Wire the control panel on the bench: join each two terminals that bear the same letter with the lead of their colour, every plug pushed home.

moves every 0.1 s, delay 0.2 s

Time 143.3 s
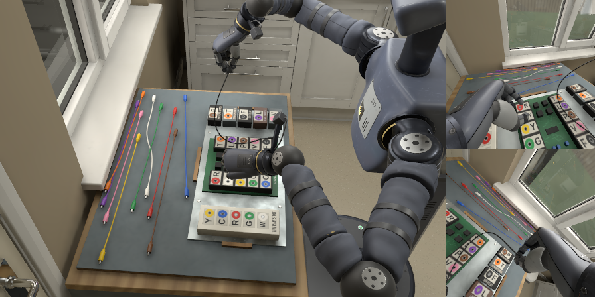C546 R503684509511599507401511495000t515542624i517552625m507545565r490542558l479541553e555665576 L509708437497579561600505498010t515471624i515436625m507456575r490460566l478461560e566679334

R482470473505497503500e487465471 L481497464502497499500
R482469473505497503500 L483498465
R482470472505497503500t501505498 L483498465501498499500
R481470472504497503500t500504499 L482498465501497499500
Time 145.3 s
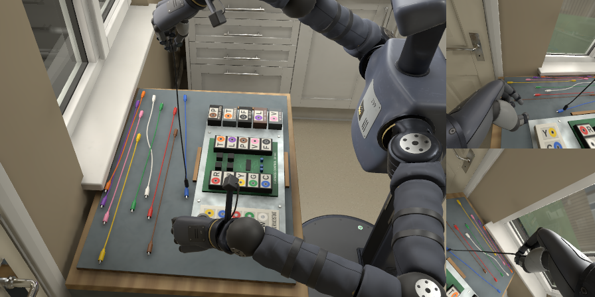C546 R470635459495595531402501481000t515542624i517552625m507545564r490542557l478541552e547625501 L482705386493575566599500510010t515471624i515436625m507456575r490460566l478461560e584674326

R500499500
hold
R500500500
hold
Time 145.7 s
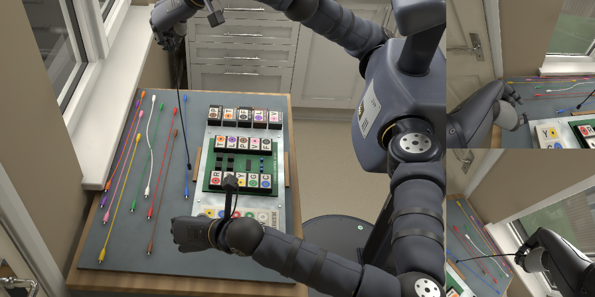C546 R470635459494595531402500481000t515542624i517552625m507545565r490542557l478541552e548625497 L482705386493575566599500510010t515471624i515436625m507456575r490460566l478461560e584674326

hold
Rr500500501
hold
hold
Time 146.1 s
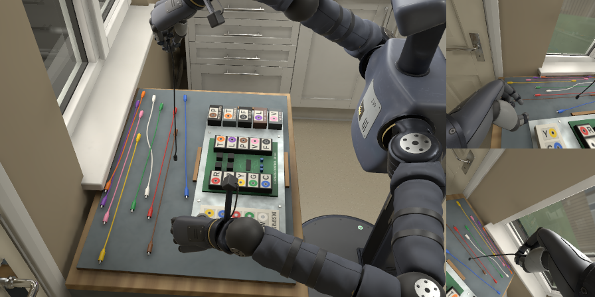C546 R470635458494595531402500481000t515542624i517552625m507545565r490542557l478541552e548626497 L482705386493575566599500510010t515471624i515436625m507456575r490460566l478461560e584674326

hold
hold
hold
hold
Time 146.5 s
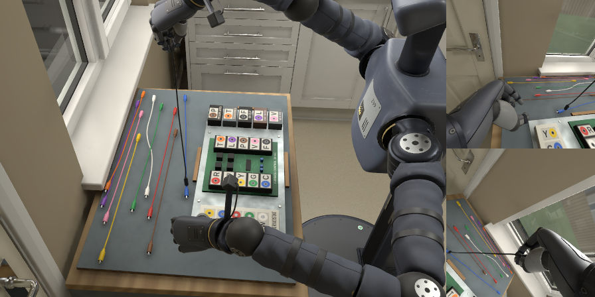C546 R470635458494595531402500481000t515542624i517552625m507545565r490542558l478541552e548626497 L482705386493575566599500510010t515471624i515436625m507456575r490460566l478461560e584674326

hold
hold
hold
hold
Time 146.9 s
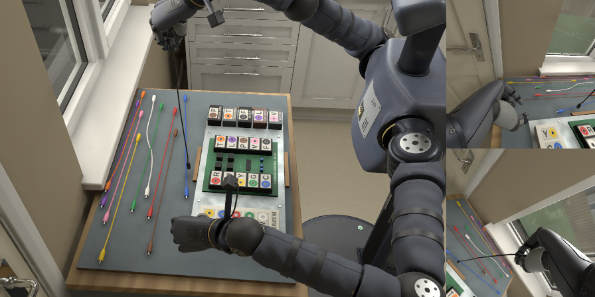C546 R470635458494595531402500481000t515542624i517552625m507545565r490542558l478541552e548626497 L482705386493575566599500510010t515471624i515436625m507456575r490460566l478461560e584674326

hold
hold
hold
hold
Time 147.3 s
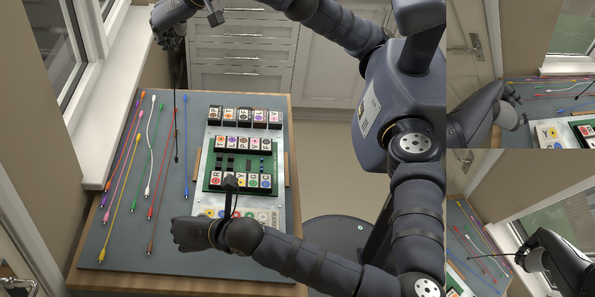C546 R470635458494595531402500481000t515542624i517552625m507545565r490542558l478541552e548626497 L482705386493575566599500510010t515471624i515436625m507456575r490460566l478461560e584674326

hold
hold
hold
hold
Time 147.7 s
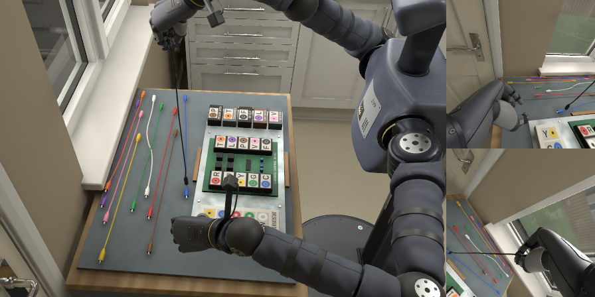C546 R470635458494595531402500481000t515542624i517552625m507545565r490542558l478541552e548626497 L482705386493575566599500510010t515471624i515436625m507456575r490460566l478461560e584674326

hold
hold
hold
hold
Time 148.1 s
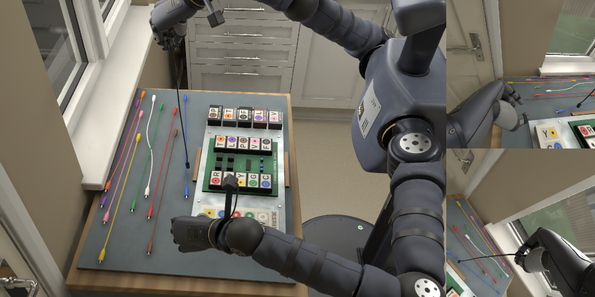C546 R470635458494595531402500481000t515542624i517552625m507545565r490542558l478541552e548626497 L482705386493575566599500510010t515471624i515436625m507456575r490460566l478461560e584674326

hold
hold
hold
hold
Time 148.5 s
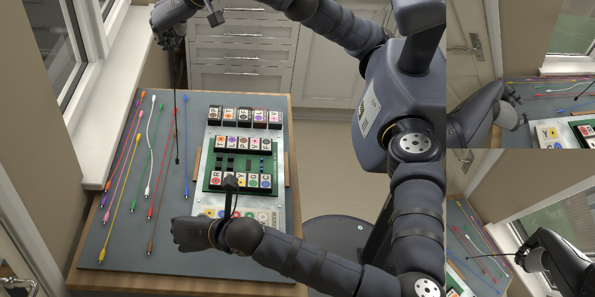C546 R470635458494595531402500481000t515542624i517552625m507545565r490542558l478541552e548626497 L482705386493575566599500510010t515471624i515436625m507456575r490460566l478461560e584674326

hold
hold
hold
hold
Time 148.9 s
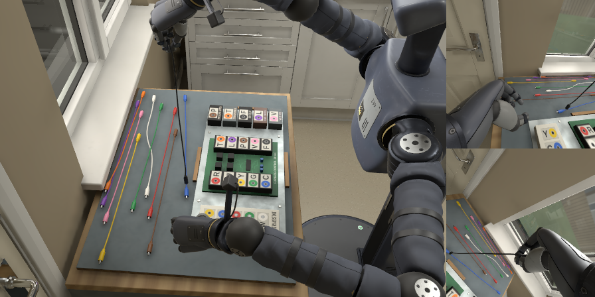C546 R470635458494595531402500481000t515542624i517552625m507545565r490542558l478541552e548626497 L482705386493575566599500510010t515471624i515436625m507456575r490460566l478461560e584674326

hold
hold
hold
hold
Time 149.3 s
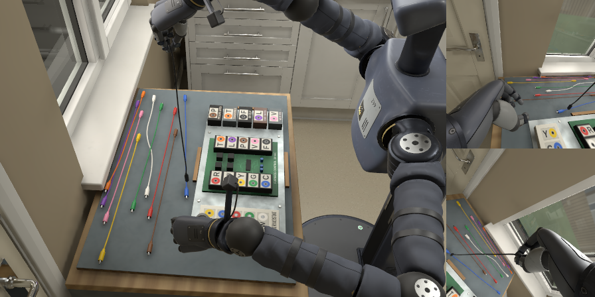C546 R470635458494595531402500481000t515542624i517552625m507545565r490542558l478541552e548626497 L482705386493575566599500510010t515471624i515436625m507456575r490460566l478461560e584674326

hold
hold
hold
hold
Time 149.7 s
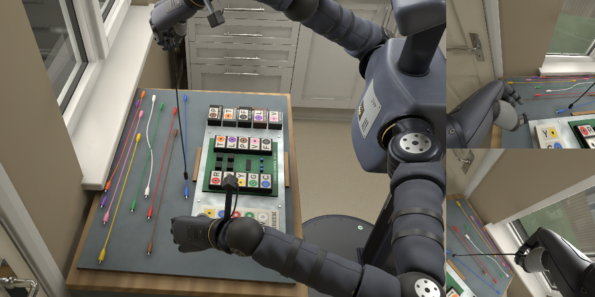C546 R470635458494595531402500481000t515542624i517552625m507545565r490542558l478541552e548626497 L482705386493575566599500510010t515471624i515436625m507456575r490460566l478461560e584674326

hold
hold
hold
hold
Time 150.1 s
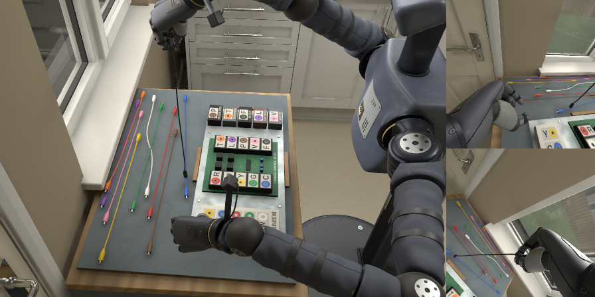C546 R470635458494595531402500481000t515542624i517552625m507545565r490542558l478541552e548626497 L482705386493575566599500510010t515471624i515436625m507456575r490460566l478461560e584674326

hold
hold
hold
hold
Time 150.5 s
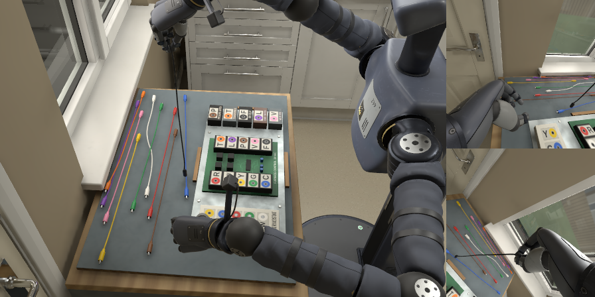C546 R470635458494595531402500481000t515542624i517552625m507545565r490542558l478541552e548626497 L482705386493575566599500510010t515471624i515436625m507456575r490460566l478461560e584674326

hold
hold
hold
hold
